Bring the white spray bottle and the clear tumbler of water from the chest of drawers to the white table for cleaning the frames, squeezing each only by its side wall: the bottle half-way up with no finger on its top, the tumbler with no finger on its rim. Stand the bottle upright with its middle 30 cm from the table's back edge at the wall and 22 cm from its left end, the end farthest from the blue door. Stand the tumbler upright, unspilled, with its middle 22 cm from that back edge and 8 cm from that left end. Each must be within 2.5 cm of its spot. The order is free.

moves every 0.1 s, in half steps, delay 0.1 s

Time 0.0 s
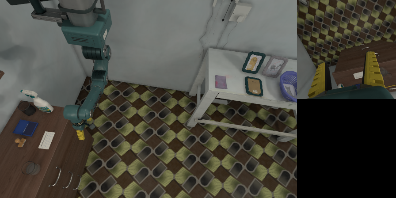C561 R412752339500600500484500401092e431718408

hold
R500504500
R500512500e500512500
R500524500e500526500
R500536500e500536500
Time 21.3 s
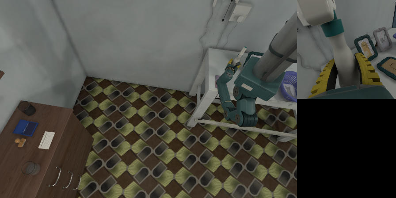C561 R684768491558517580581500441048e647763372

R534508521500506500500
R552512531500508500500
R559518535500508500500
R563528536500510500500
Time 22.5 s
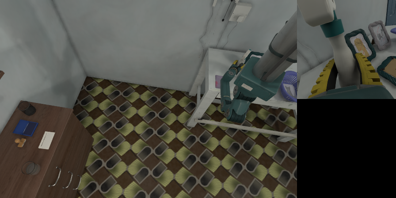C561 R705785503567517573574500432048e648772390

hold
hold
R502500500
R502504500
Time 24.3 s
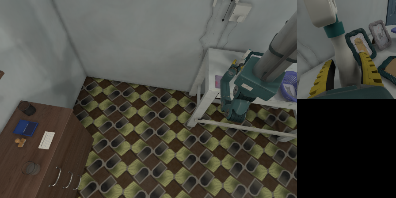C561 R705786503566517573574500433074e648773391

R500502500
R497502495
R486498482
R473496469
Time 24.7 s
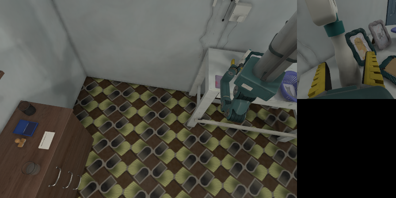C561 R705786503566517573574500433092e648773390

R461498457
R452496451
R439494446
R430498460
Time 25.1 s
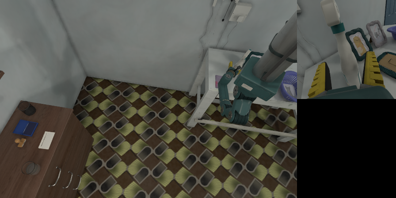C561 R697785494566518573574500433092e646772380

R428506507500498500500
R429514553
R431516578500496498500
R435516579500494500500
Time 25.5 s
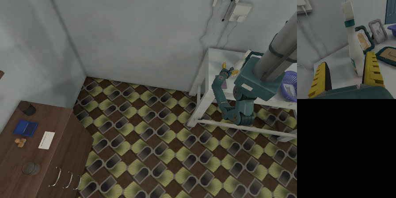C561 R681786495566517573575500433092e647772379

R443516573
R451514564500496500500
R461512548
R474508531
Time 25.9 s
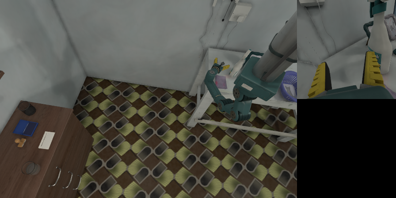C561 R669790511564516575576500435092e645774395

R488504514
R499502504500498502500
hold
hold
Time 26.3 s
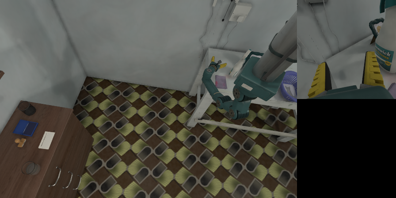C561 R665791515563517576577500436092e643774400

hold
B500501503
B500501507
B499501511
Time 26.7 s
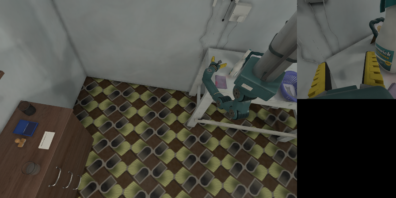C561 R665791515563517576577500436092e643774400

B499502514
B499503518
B498504523
B497505527
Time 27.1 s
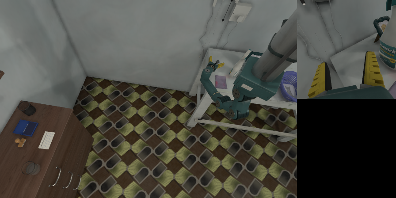C561 R658791516559517579580500440092e642774400

B497507531
B497508534
B496510538
B496512542
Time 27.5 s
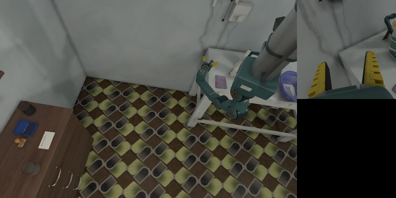C561 R643791517552517584585500447092e637774400

B496514545
B495516548
B495519552
B495523556
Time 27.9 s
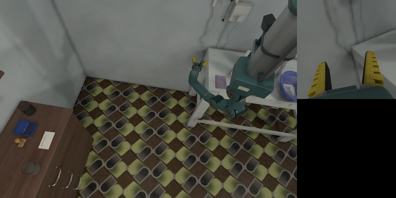C561 R619791517540517590591500460092e629774400

B495526559
B497529561
B498533564
B499537566
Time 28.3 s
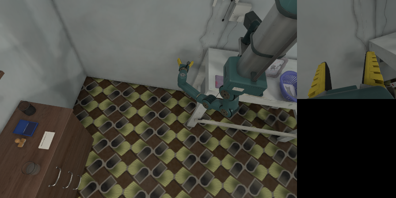C561 R584791513523517596597500477092e615774400

B501541569
B503544572
B506548574
B510551575
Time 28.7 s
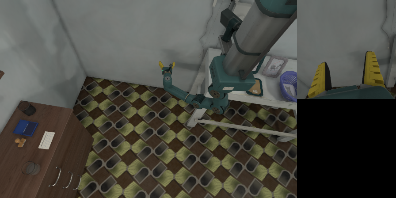C561 R541791505502517599600500498092e595774401

B513554577
B517556579
R499500498 B522558581
B527559583
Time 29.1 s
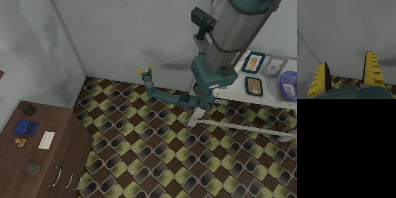C561 R492791490479517596598500522092e569774402

B532560584
B537560584
B542558584
B546556585
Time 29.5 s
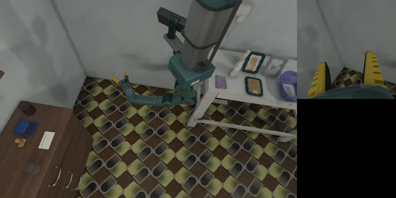C561 R441791468455517588589500546092e539774403

B550554586
B554551586
B557548586
B560543586
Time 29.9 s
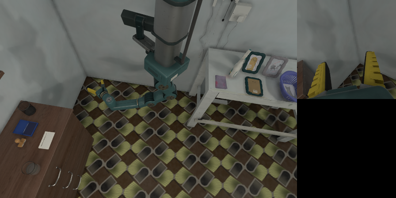C561 R395791442433517573574500567092e506774404

B562538586
B562533585
B563528584
B562523583
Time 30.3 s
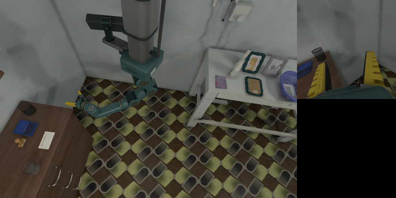C561 R358791412417517553553500584092e475774405

B561519582
B559514580
B557509579
B554505577
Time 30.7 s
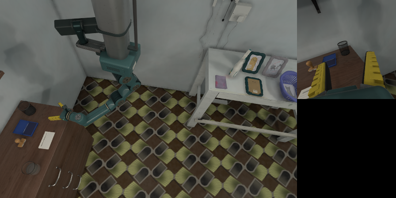C561 R333791383406517530531500595092e449774406

B550502575
B546500573
B542497571
B538494569
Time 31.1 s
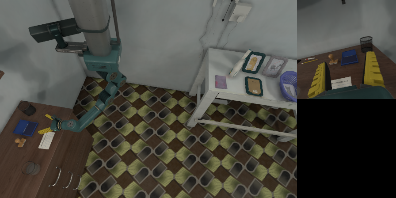C561 R322791358402517507508500600092e429774407

B535493566
B531493563
B527492560
B523492558
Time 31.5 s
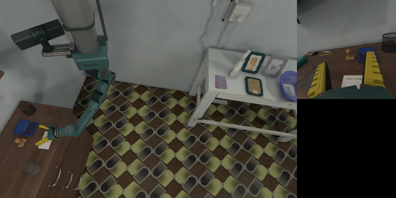C561 R321791338402517487487500599092e416774408

B520492555
B517492551
B514493548
B512494544
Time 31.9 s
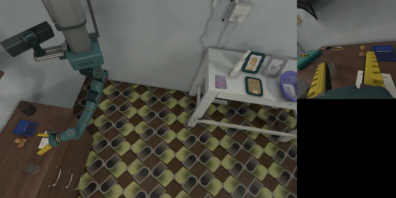C561 R327791324406517471470500596092e408774409

B510494541
B508494537
B506496533
B505497530
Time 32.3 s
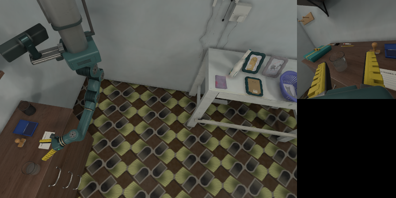C561 R335791315410517459458500591092e405774409

B504497526
B503497522
B502498518
B501499514
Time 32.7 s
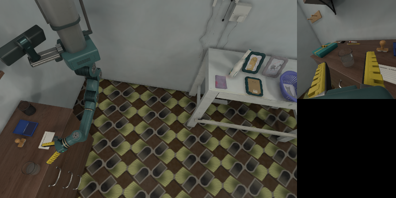C561 R342791309414517452451500587092e404774409

B501499509
B501499505
hold
hold
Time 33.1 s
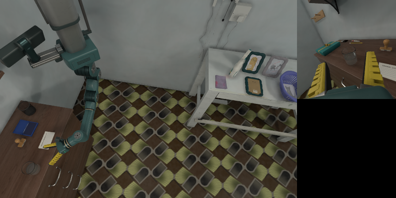C561 R345791307416517449448500586092e404774409

hold
R491512496
R480526491
R469538484
